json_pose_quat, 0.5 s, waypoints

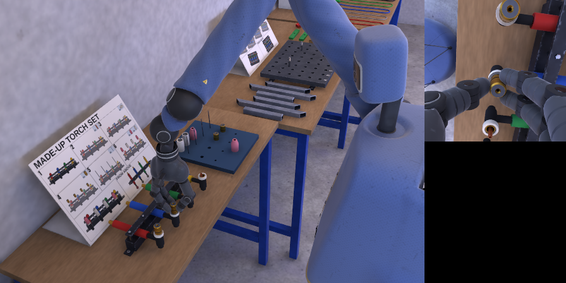R 555 214 90, 0 0 -100, 99 15 0, 11, tips 0 -18 177, 15 15 179, -15 17 178. Base. Camera -79 963 998, 45 -68 -58, -86 -52 -5
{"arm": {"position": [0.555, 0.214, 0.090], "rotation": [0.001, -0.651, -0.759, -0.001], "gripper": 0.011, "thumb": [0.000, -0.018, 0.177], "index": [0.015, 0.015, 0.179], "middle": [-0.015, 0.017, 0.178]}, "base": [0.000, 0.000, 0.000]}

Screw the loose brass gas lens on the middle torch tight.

{"arm": {"position": [0.555, 0.216, 0.089], "rotation": [0.000, -0.842, -0.540, 0.000], "gripper": 0.000, "thumb": [0.000, -0.007, 0.173], "index": [0.015, 0.007, 0.175], "middle": [-0.015, 0.007, 0.175]}}
